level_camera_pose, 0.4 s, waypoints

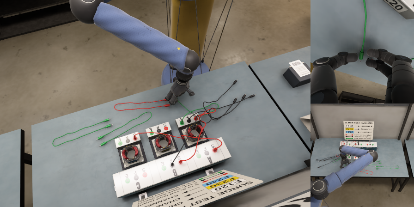R 79 964 541, -9 100 4, -74 -4 -67, 20, tips 0 -22 158, 15 21 160, -15 21 160. Base. Camera 992, -4 89 46, 100 5 0
R520741385491600504426496433020t500500500i500500500m500500500 B500500500

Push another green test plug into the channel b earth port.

R520743385491600504426496433018t500502500i500498499m500498499
